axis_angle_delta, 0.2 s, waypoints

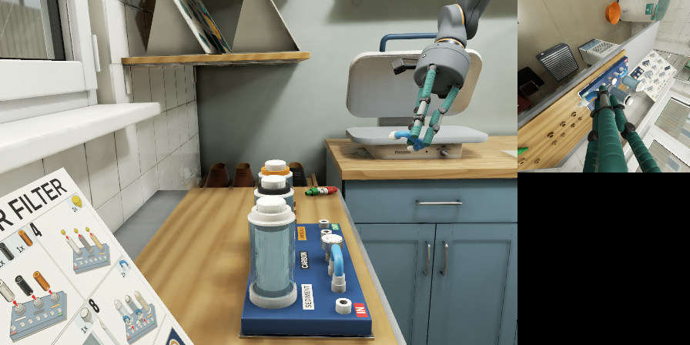R 539 104 1065, 38 53 -76, -46 82 35, 20. Base. Camera 785 954 1207, 8 -97 -24, -100 -8 -3

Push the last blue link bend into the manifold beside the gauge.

position: 0.5 0.4 0.0; rotation: 0.66 -0.72 -0.23 4.4; gripper: 1.1
base: 0.0 0.0 0.0
